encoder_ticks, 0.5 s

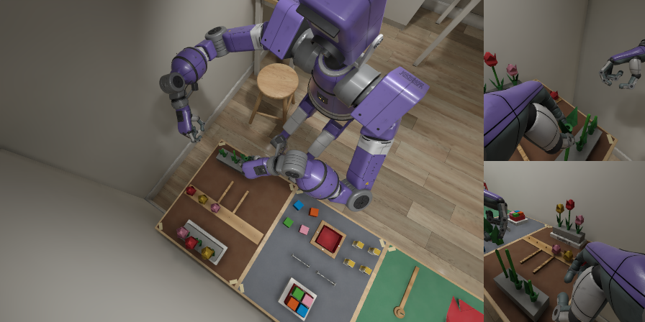R joints 58 59 -25 99 99 -72 -5, 477 -230 167, -28 41 -87, 83 56 0, 9, tips 18 30 107, 18 64 108, 7 43 74, -10 40 66. L joints 58 29 -36 130 47 -79 59, 425 -23 190, -18 -56 -81, -96 27 2, 3, tips 15 -34 124, 16 -59 125, 6 -45 62, -10 -43 56. Torso joints 424. Base. Camera 601 190 998, -19 -26 -95, -74 67 -4
2710,2722,1764,3169,3178,1234,1988,9,18,30,107,18,64,108,7,43,74,-10,40,66,2710,2380,1634,3522,2587,1148,2720,3,15,-34,124,16,-59,125,6,-45,62,-10,-43,56,424,0,0,2048

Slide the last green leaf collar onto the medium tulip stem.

2710,2722,1764,3169,3178,1234,1988,9,18,30,107,18,64,108,7,43,73,-10,40,66,2684,2398,1633,3500,2632,1214,2632,0,16,-45,121,18,-47,121,6,-45,62,-10,-42,57,424,0,0,2048
